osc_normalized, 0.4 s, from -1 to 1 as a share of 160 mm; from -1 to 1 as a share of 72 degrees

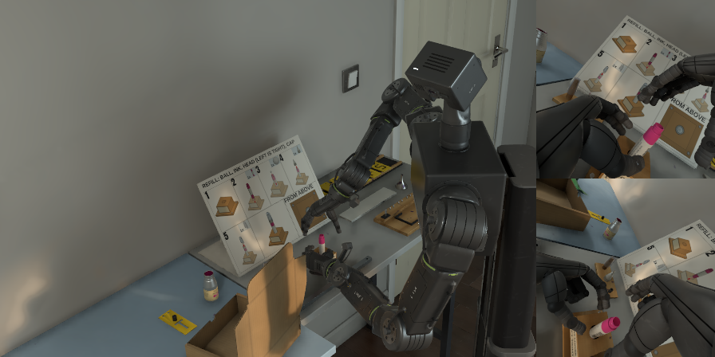R 359 -282 117, 0 0 -100, 100 6 0, 81, tips 12 -10 103, 18 89 104, 4 88 106, -11 84 104, -24 81 89. L 364 -253 69, -11 -95 -28, -99 12 0, 36, tips 12 -15 105, 20 -64 105, 5 -63 105, -8 -34 55, -18 -33 50. Base. Camera 313 1411 1245, 10 -87 -49, -100 -8 -6

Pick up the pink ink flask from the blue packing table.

[0.031, 0.013, 0.014, -0.005, -0.003, -0.007, -0.86, 0.000, 0.064, 0.007, -0.006, -0.058, 0.007, -0.004, -0.036, -0.002, 0.002, -0.009, -0.012, 0.012, -0.012, 0.008, 0.006, 0.022, 0.008, 0.001, 0.001, 0.007, -0.02, 0.001, 0.026, 0.000, 0.000, -0.025, 0.000, 0.000, -0.024, 0.000, 0.000, 0.000, 0.000, 0.000, 0.000, 0.000, 0.000, 0.000, 0.000]
